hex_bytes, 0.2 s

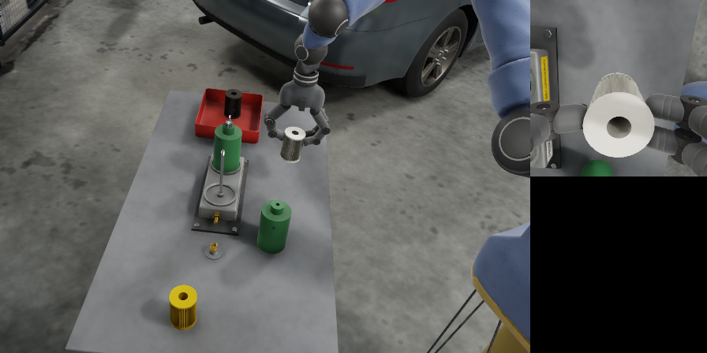R 157 768 1055, -1 100 1, 100 1 -4, 46, tips 0 -36 161, 15 32 160, -15 32 160. Base. Camera 928, 7 65 76, 99 -10 0

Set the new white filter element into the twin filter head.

6FB696671800800800CBD800800800800800800800800800800800800
